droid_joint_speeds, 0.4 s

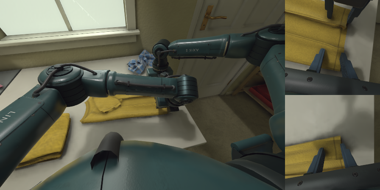R joints 96 40 -107 95 -82 80 58, 467 -188 823, -10 0 -100, -9 -100 1, 38. L joints 84 -18 -97 86 61 -91 100, 368 -181 827, 42 0 -91, -8 -100 -4, 38. Torso joints 304. Base. Head -14 49. Camera 105 -19 1229, 64 -16 -75, -24 -97 0

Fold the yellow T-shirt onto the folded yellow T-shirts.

[-0.02, 0.00, -0.01, 0.00, -0.02, -0.02, 0.00, 0.65, -0.01, 0.01, -0.02, -0.01, -0.01, 0.02, -0.01, 0.66, 0.000, 0.000, 0.000, 0.000, 0.00, 0.00]
